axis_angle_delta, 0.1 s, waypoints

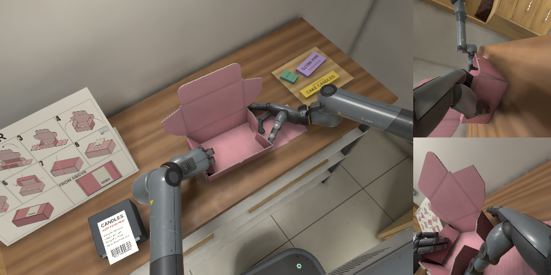R 543 -87 37, -15 95 -27, 99 12 -11, 96, tips 17 -19 119, 32 136 105, 6 142 111, -12 39 106. L 526 118 40, 53 -24 -81, 11 97 -22, 21, tips 15 -30 125, 26 -70 125, 6 -65 125, -13 -41 61. Base. Camera 158 201 858, 46 -15 -88, -43 -90 -7

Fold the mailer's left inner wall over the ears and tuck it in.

right position: -0.1 0.3 -0.4; rotation: 0.51 0.82 0.27 0.4; thumb: 0.0 0.0 -0.1; index: 0.0 0.1 0.0; middle: 0.0 0.0 0.0; ring: 0.0 0.0 0.1
left position: 0.3 0.1 -1.2; rotation: 0.45 0.74 0.51 1.1; gripper: 0.6; thumb: 0.2 -1.1 -0.2; index: 0.0 0.6 -0.2; middle: 0.0 0.7 -0.2; ring: 0.0 0.0 0.0
base: 0.0 0.0 0.0
